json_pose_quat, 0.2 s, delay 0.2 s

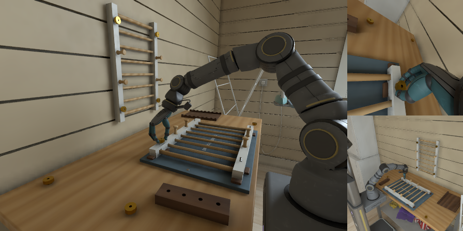R 540 -48 63, -9 -8 -99, 69 71 -12, 18, tips 13 23 104, 20 55 106, 5 53 106. Base. Camera 216 474 309, 45 -86 -24, -89 -46 0
{"arm": {"position": [0.540, -0.048, 0.063], "rotation": [0.026, -0.375, -0.925, 0.055], "gripper": 0.018, "thumb": [0.013, 0.023, 0.104], "index": [0.020, 0.055, 0.106], "middle": [0.005, 0.053, 0.106]}, "base": [0.000, 0.000, 0.000]}

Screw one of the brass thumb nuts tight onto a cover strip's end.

{"arm": {"position": [0.542, -0.051, 0.066], "rotation": [0.040, -0.705, -0.706, 0.044], "gripper": 0.004, "thumb": [0.016, 0.042, 0.098], "index": [0.018, 0.043, 0.102], "middle": [0.005, 0.045, 0.103]}}
